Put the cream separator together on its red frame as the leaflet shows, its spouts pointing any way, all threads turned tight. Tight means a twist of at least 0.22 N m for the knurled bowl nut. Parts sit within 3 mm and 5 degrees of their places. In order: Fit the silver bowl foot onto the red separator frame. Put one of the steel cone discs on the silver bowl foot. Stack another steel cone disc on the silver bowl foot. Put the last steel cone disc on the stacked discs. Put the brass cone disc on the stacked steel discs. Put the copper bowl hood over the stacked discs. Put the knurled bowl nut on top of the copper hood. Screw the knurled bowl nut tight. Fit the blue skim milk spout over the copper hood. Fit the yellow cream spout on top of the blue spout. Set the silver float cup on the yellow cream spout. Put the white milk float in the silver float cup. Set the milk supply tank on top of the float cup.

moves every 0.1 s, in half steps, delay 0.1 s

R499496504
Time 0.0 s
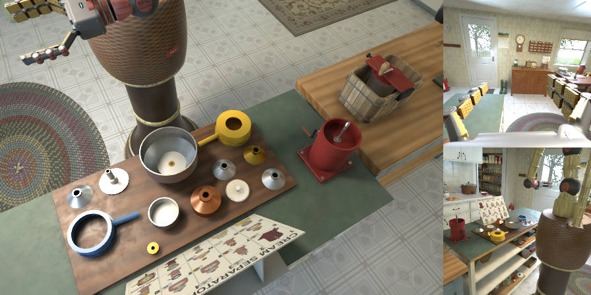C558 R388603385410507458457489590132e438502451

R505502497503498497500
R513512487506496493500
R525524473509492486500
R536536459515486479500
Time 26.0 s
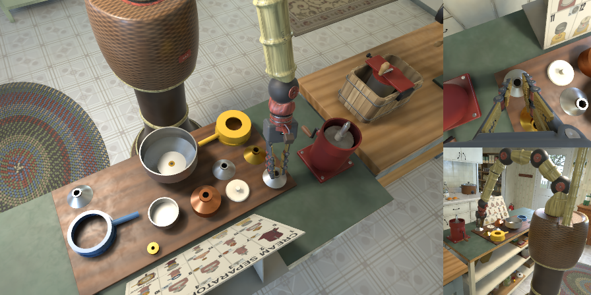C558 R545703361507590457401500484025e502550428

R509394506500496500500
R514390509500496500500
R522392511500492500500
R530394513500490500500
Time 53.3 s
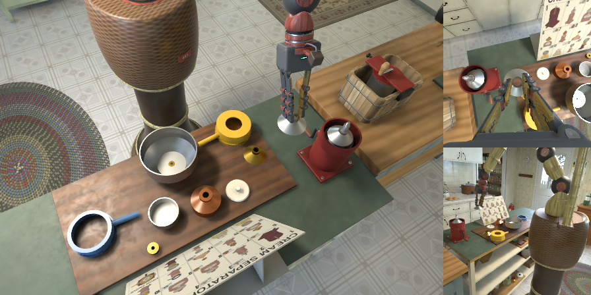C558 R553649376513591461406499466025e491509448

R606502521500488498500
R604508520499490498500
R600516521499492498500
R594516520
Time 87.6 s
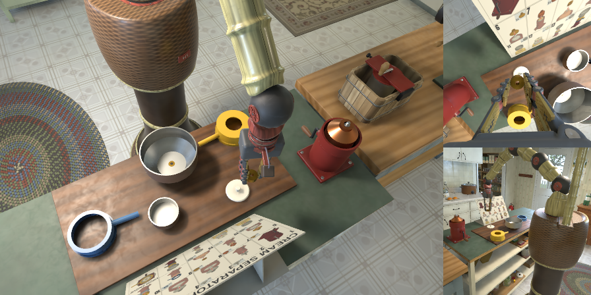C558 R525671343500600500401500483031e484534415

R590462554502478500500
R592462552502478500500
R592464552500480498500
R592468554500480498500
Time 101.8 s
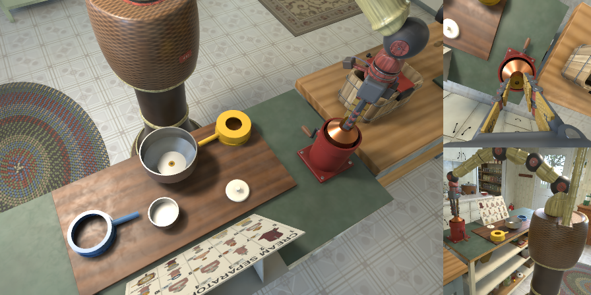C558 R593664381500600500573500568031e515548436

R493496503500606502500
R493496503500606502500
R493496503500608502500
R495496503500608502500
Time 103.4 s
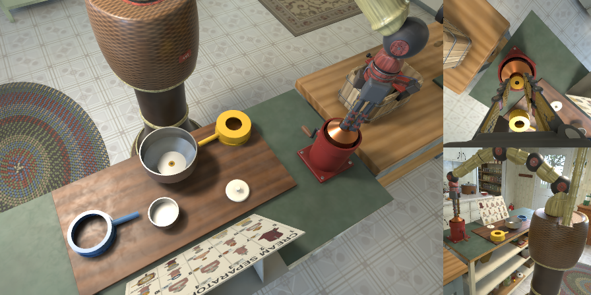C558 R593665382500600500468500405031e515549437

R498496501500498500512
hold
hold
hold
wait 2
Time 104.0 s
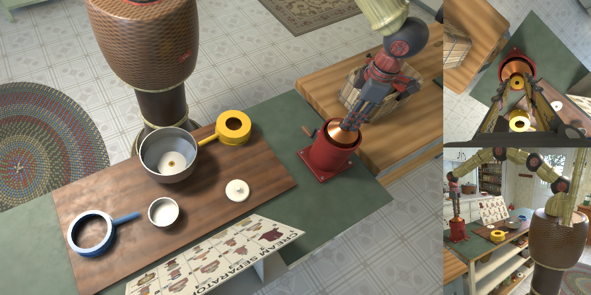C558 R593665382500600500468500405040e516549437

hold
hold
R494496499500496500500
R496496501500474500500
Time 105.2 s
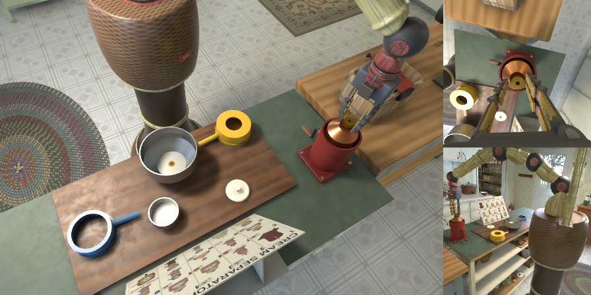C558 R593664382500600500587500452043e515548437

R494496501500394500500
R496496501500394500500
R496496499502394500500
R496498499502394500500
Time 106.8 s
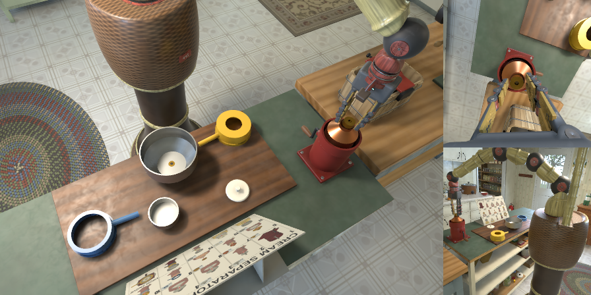C558 R593664381499600500412499548043e515549437

R496496501500394498500
R496494499500394498500
R496496501500396500500
R496496501500412500500
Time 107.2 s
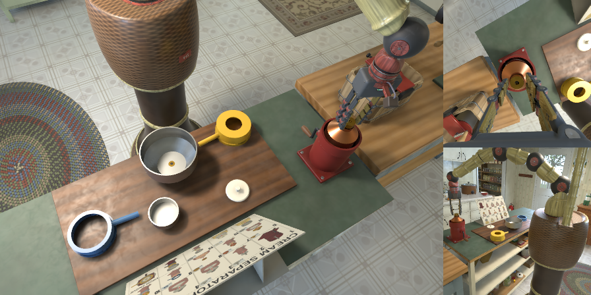C558 R593664382500600500408500461043e515549437

R498496501500432500500
R498496501500462498500
hold
R494496499500498500500
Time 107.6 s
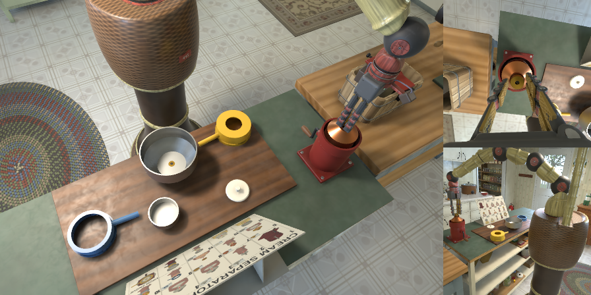C558 R593665382500600500425500434043e515549437

hold
hold
R498496501500502500460
R498496501500500500460
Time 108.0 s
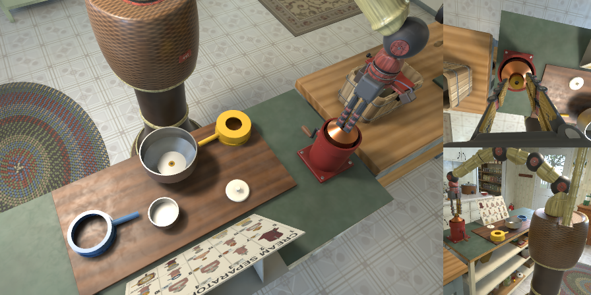C558 R593664382500600500425500434043e515549437

R496496501500500500460
hold
hold
R496496499500500498462
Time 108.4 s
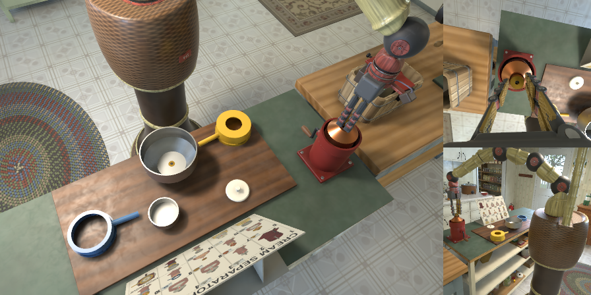C558 R593664382500600500425500434033e515549437

hold
R496496499500500500500
R496496501500504500500
R496496501500528500500
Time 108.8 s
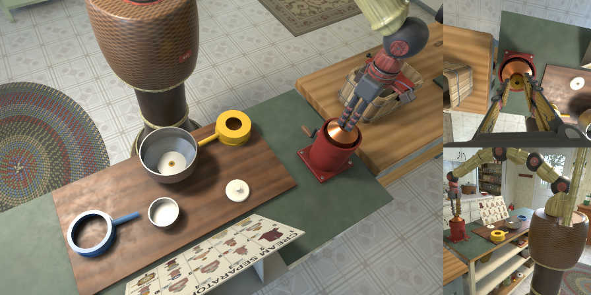C558 R593664382500600500424500435031e515549437

R494496501500554500500
R494496501500580500500
R494496501500598502500
R494496501500606502500
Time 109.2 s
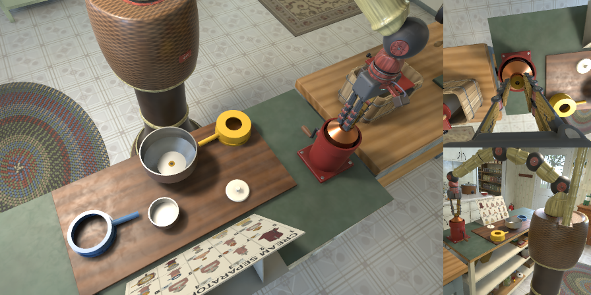C558 R593665382500600500403500476031e515549437

R494496501500608500500
R494496501500606502500
R494496501500606502500
R494496501500608502500
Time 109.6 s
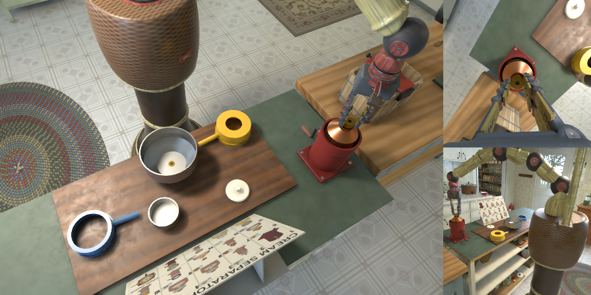C558 R593665382500600500421500562031e515549437

R494496501500608500500
R493496503500606500500
R493496503500606500500
R493496503500606502500
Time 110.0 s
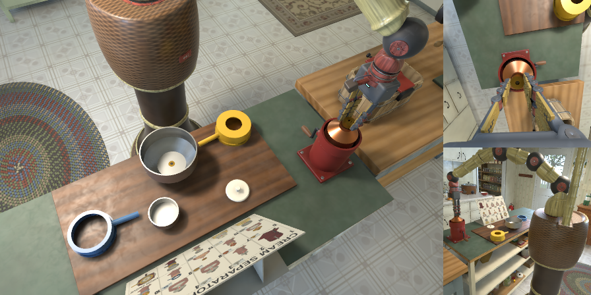C558 R593665381500600500480500598031e515548437

R493496503500608502500
R493496503500608500500
R493496503500606500500
R495496503500606500500
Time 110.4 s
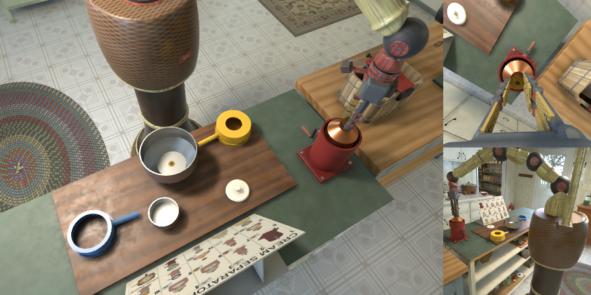C558 R593665381500600500558500582031e515548437

R495496503500608500500
R495496503500608500500
R495496503500606500500
R495496503500606502500
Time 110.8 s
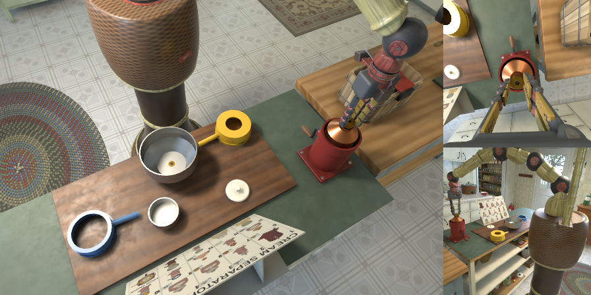C558 R593665382500600500599500514031e515548437

R495496503500606502500
R496496501500608500500
R496496501500608500500
R496496501500606500500
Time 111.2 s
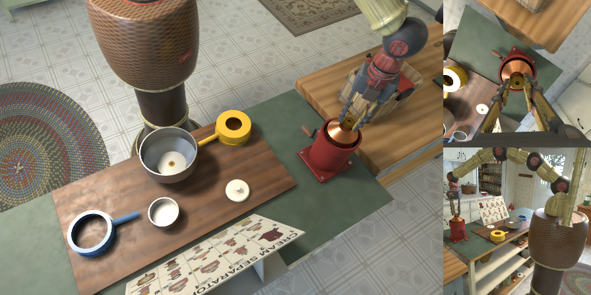C558 R593665382500600500572500430031e515549437

R496496501500606500500
R496496501500608500500
R496496501500604500500
R496496501500588500500
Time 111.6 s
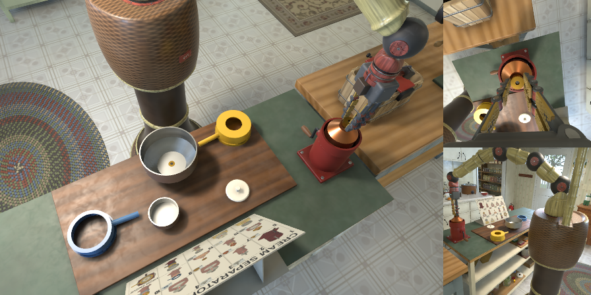C558 R593665382500600500509500400031e515549437

R496496501500568500500
R496496501500538500500
R496496501500514500500
hold
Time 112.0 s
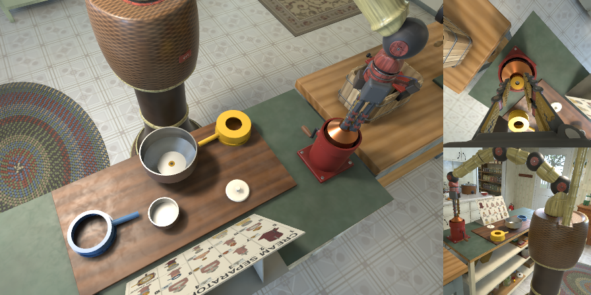C558 R593665382500600500468500405031e515549437

hold
R496496501500500500512
hold
hold
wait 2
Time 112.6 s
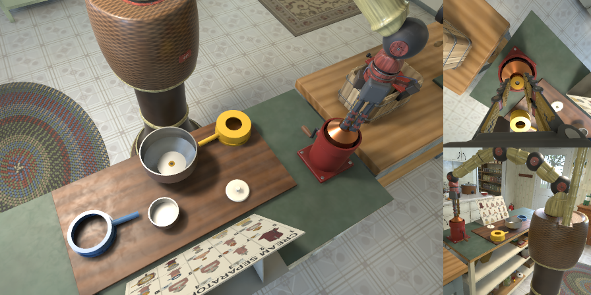C558 R593665382500600500467500405037e515549437

hold
R496496499
Re514516491
R496496499500494500500
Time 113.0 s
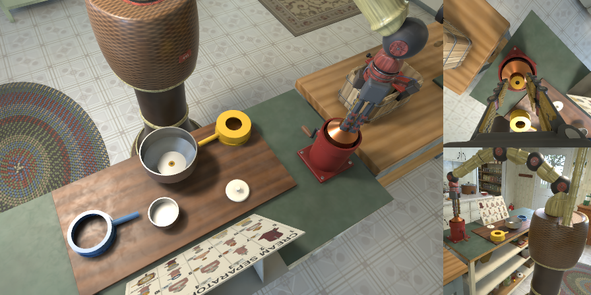C558 R593665382500600500468500405043e515549437

R496496501500472500500
R496496501500446500500
R496496501500420500500
R496496501500402500500
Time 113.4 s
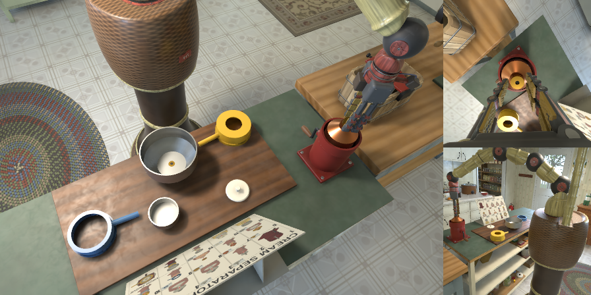C558 R593665382500600500505500400043e515549437

R496496501500396500500
R496496501502394499500
R496498501502392499500
R494498499500394500500
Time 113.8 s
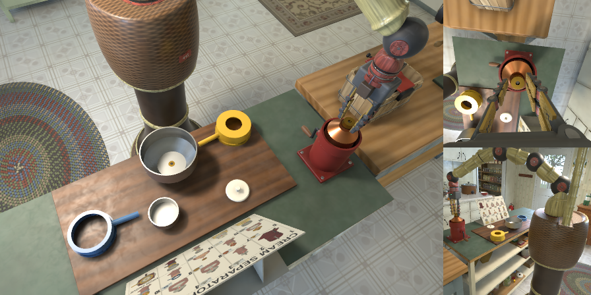C558 R593665382500600500576500435043e515549437

R496496499500394500500
R496496501500394500500
R496496501500394500500
R496496501502392499500
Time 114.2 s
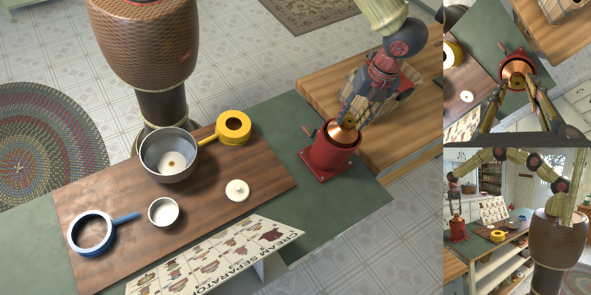C558 R593665382500600500600500509043e515549437

R496496499502392499500
R494496499500394500500
R496496499500394500500
R498496501500394500500
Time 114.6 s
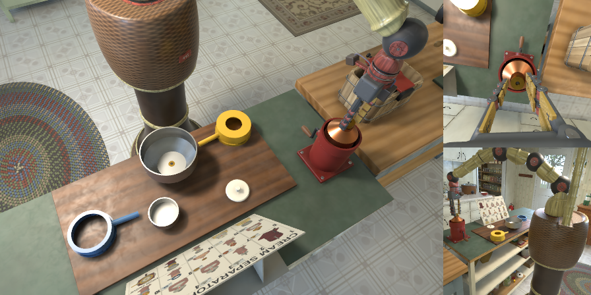C558 R593665382500600500553500585043e515549437

R496496501500394498500
R496496499500394498500
R496496499500394500500
R496496499500392500500
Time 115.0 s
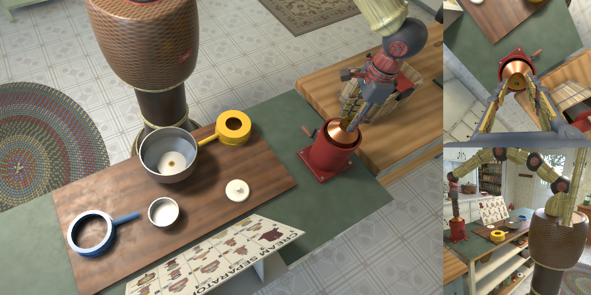C558 R593665382500600500486500599043e515549437

R498496500500392500500
R498496500500394500500
R496496501500394498500
R496496501502394499500
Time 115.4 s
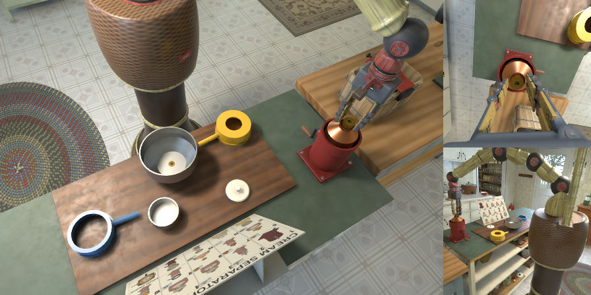C558 R593665382500600500413500549043e515549437

R496496501500394500500
R498496500500394500500
R498496501500394500500
R496496501500396498500
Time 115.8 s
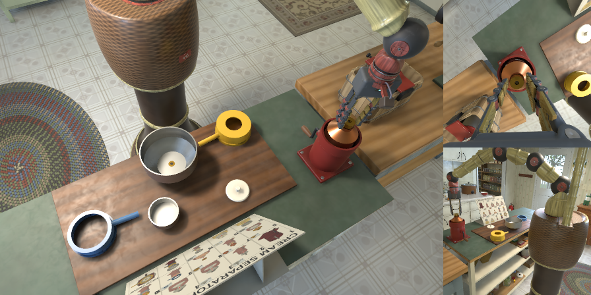C558 R593665382499600500402499481043e515549437

R496496501500410498500
R496494499500432500500
R496496501500462500500
Re512516491
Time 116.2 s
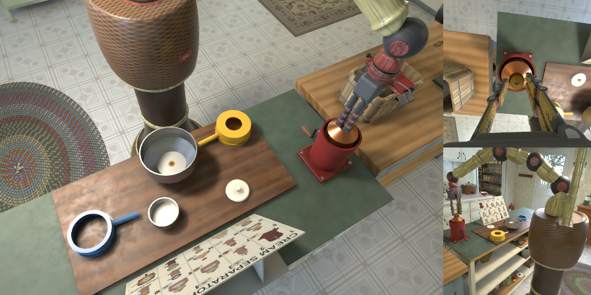C558 R593665382500600500425500434043e515549437

hold
hold
R496496499500500500460
R496494499500500500460
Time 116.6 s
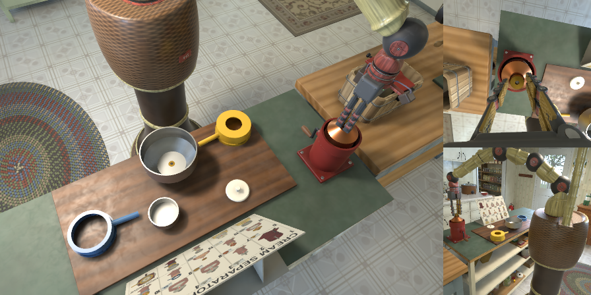C558 R593665382500600500425500434043e515549437

R496496501500500500460
hold
hold
R498494500500500500460
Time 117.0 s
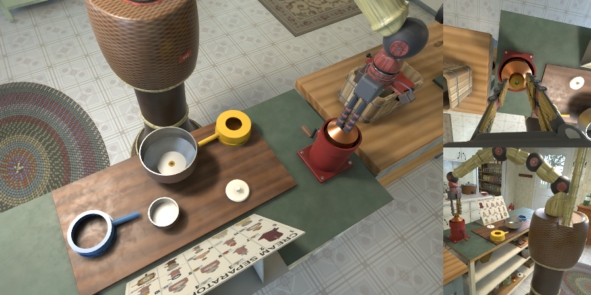C558 R593665382500600500425499434035e515549437

R496496499500500500465
R496496499
hold
hold
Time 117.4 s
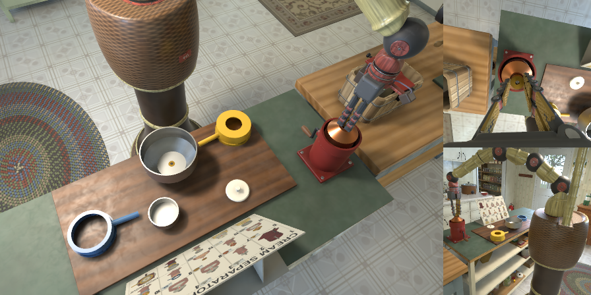C558 R593665382500600500425499434031e516549437

R496496499500504498500
R496496499500528498500
R496496499500554500500
R496496499500580500500
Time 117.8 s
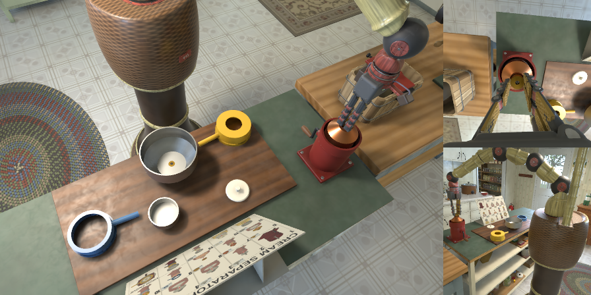C558 R593665382500600500413500451031e516549437

R494496499500598500500
R494496499498606500500
R494496499498608500500
R494496499500606500500
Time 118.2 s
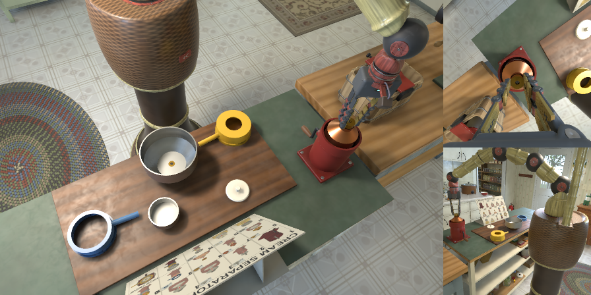C558 R593665382500600500407500536031e515549437

R492496498500606500500
R492496500500608502500
R492496500500608502500
R492496500500606502500
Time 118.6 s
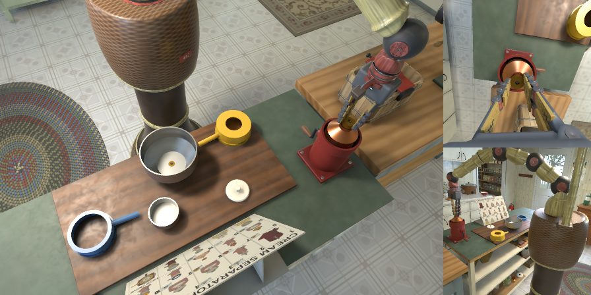C558 R594665382500600500461500592031e515549436

R491496502500606502500
R491496502500608502500
R491496502500608502500
R491496502500606502500
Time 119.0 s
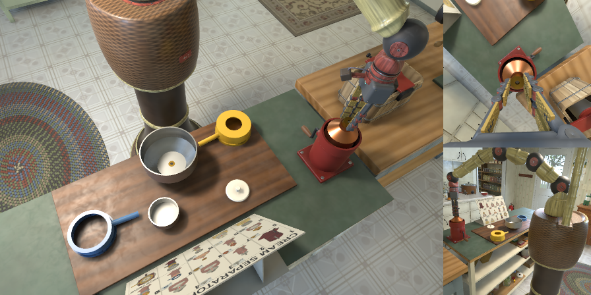C558 R593665381500600500531500595031e515549436

R493496504500606502500
R493496504500608502500
R493496504500608502500
R493496504500606502500
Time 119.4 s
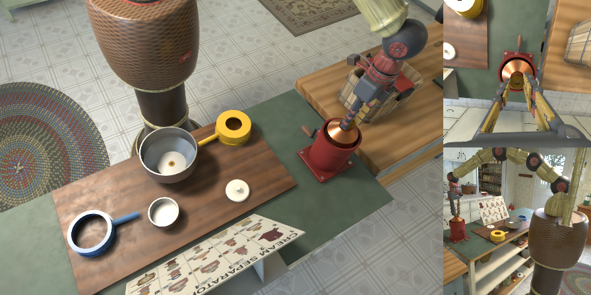C558 R593665381501600500594499534031e515548437

R495496505500606502500
R495496505500608502500
R495496503501608502500
R497496503502606500500
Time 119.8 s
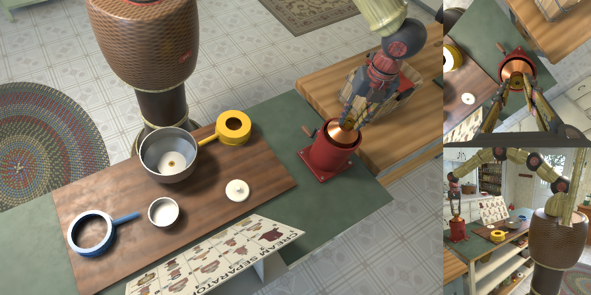C558 R593665381500600500593499464031e515549437

R497496503500606500500
R497496503500606502500
R497496503500608500500
R498496501500608500500
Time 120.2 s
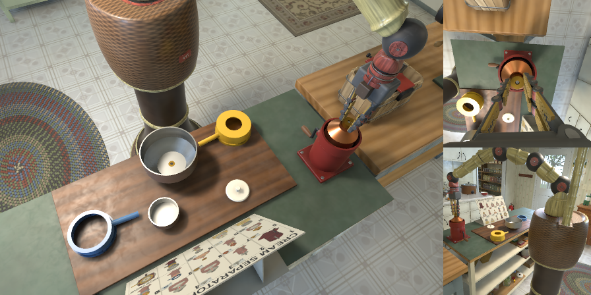C558 R593665382500600500539500408031e515549437

R498496501500604500500
R498496501500588500500
R498496501500568500500
R498496500500538500500
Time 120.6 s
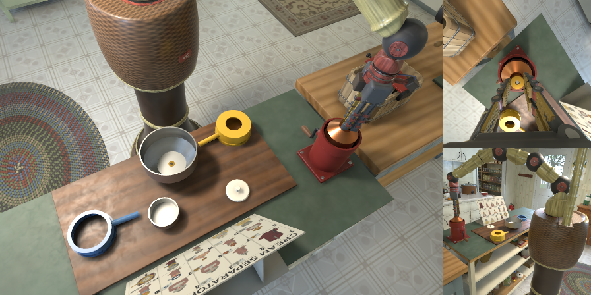C558 R593665382500600500473500404031e515549437

hold
R496496499500502500500
hold
Re510510494
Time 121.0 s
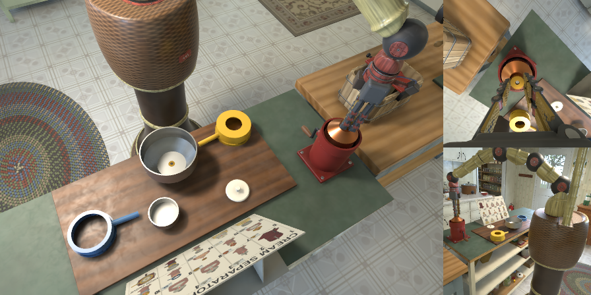C558 R593665382500600500468500405031e515550437

hold
hold
R498496500500500500512
hold
